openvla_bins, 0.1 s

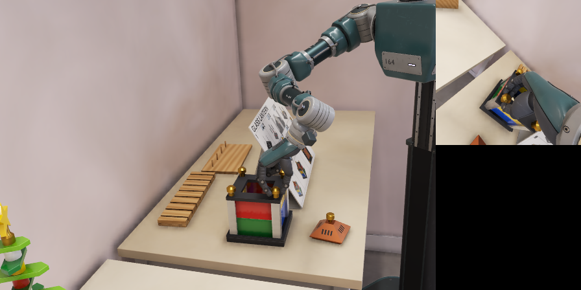R 151 116 1191, 9 93 35, -98 4 17, 17, tips 15 31 124, 24 64 125, 6 62 125, -10 43 56, -22 41 51. Base. Camera 714, -9 -93 -36

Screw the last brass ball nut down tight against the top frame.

128 128 128 129 134 131 8 127 120 130 129 132 129 128 132 129 128 128 128 128 128 128 128 128 128
